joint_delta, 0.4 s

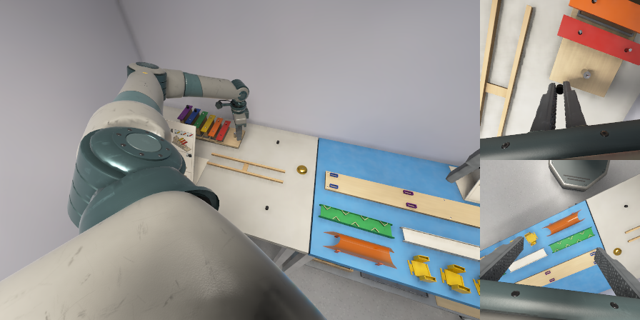R joints 112 31 -89 112 -68 95 -99, 511 -107 1268, 0 0 -100, 0 100 0, 128. L joints 51 70 -74 82 80 -68 -16, 527 595 851, 0 0 -100, 48 88 0, 13. Torso joints 832. Base. Head 51 52. Camera 103 60 1549, 38 47 -80, 78 -63 0

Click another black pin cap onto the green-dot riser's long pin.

R500501500500500500499500 L505563535390572474275487 B500500500
